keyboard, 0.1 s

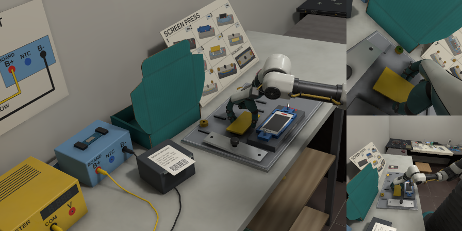R 132 737 1109, -1 100 1, -80 -1 60, 53, tips 15 11 125, 23 78 125, 6 79 126, -10 40 61, -21 39 55. Base. Camera 771, -6 53 85, 99 12 0

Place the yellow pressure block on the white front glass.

> d5 r13 s2 x15
